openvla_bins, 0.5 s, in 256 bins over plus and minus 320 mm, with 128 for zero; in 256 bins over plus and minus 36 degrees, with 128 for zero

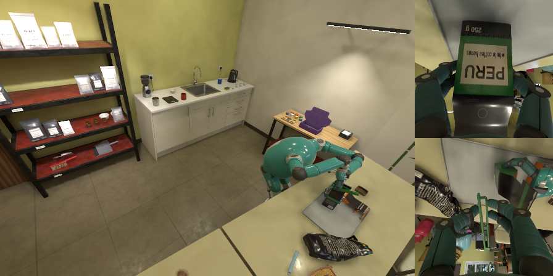R 937 356 1253, 15 90 40, 68 -39 62, 12, tips 0 -16 145, 12 13 147, -12 14 147. L 1003 485 1404, -53 83 -15, 77 40 -49, 76, tips 0 47 146, 12 -46 146, -12 -46 146. Base. Camera 1227, 8 -80 -59

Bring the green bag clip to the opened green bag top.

127 124 130 126 127 124 0 128 128 128 128 128 128 128 128 128 128 128 128 128 128 128 124 128 128 128 128 128 128 128 128 128 128 128 128
